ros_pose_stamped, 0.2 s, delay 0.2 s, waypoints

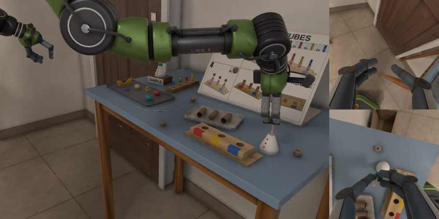R 451 -695 891, 10 -13 -99, -99 -2 -10, 11, tips 0 -30 148, 12 -3 139, -12 -3 139. L 542 283 910, 57 11 -81, 51 -82 25, 30, tips 0 24 146, 12 -23 146, -12 -23 147. Base. Camera -231 -778 1185, 79 46 -39, 51 -86 2
right_pose: {position: {x: 0.4513, y: -0.6946, z: 0.8909}, orientation: {x: 0.711, y: -0.699, z: 0.081, w: 0.009}}
right_gripper: {position: 0.0106}
right_thumb: {thumb_x: 0.0000, thumb_y: -0.0304, thumb_z: 0.1475}
right_index: {index_x: 0.0115, index_y: -0.0028, index_z: 0.1394}
right_middle: {middle_x: -0.0115, middle_y: -0.0028, middle_z: 0.1388}
left_pose: {position: {x: 0.5421, y: 0.2829, z: 0.9097}, orientation: {x: 0.906, y: 0.294, z: 0.302, w: 0.040}}
left_gripper: {position: 0.0295}
left_thumb: {thumb_x: 0.0000, thumb_y: 0.0239, thumb_z: 0.1456}
left_index: {index_x: 0.0115, index_y: -0.0226, index_z: 0.1463}
left_middle: {middle_x: -0.0115, middle_y: -0.0229, middle_z: 0.1468}
base: {forward: 0.0000, left: 0.0000, turn_left: 0.000}

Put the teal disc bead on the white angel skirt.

right_pose: {position: {x: 0.4513, y: -0.6946, z: 0.8609}, orientation: {x: 0.710, y: -0.699, z: 0.082, w: 0.012}}
right_gripper: {position: 0.0000}
right_thumb: {thumb_x: 0.0000, thumb_y: -0.0275, thumb_z: 0.1469}
right_index: {index_x: 0.0115, index_y: -0.0055, index_z: 0.1378}
right_middle: {middle_x: -0.0115, middle_y: -0.0056, middle_z: 0.1372}
left_pose: {position: {x: 0.5420, y: 0.2837, z: 0.9095}, orientation: {x: 0.906, y: 0.294, z: 0.303, w: 0.043}}
left_gripper: {position: 0.0292}
left_thumb: {thumb_x: 0.0000, thumb_y: 0.0239, thumb_z: 0.1455}
left_index: {index_x: 0.0115, index_y: -0.0229, index_z: 0.1464}
left_middle: {middle_x: -0.0115, middle_y: -0.0225, middle_z: 0.1462}
base: {forward: -0.0001, left: 0.0002, turn_left: 0.001}
